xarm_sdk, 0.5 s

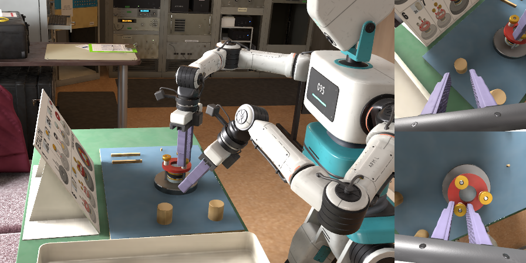R 493 -114 110, 0 0 -100, -51 -86 0, 26. L 509 105 151, 47 -33 -82, -57 -82 0, 41. Base. Camera 689 1236 766, -16 -91 -38, -99 14 7
right.set_servo_cartesian([493.4, -114.1, 109.6, 179.8, 0.1, -30.7])
right.set_gripper_position(173)
left.set_servo_cartesian([508.7, 104.5, 151.1, 179.8, -35.3, -34.5])
left.set_gripper_position(272)
base.move(0.0, 0.0, 0.0)

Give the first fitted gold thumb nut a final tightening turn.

right.set_servo_cartesian([492.5, -113.1, 107.6, 180.0, -0.1, -85.7])
right.set_gripper_position(86)
left.set_servo_cartesian([508.7, 104.7, 151.0, 179.7, -35.3, -34.5])
base.move(0.0, 0.1, 0.0)
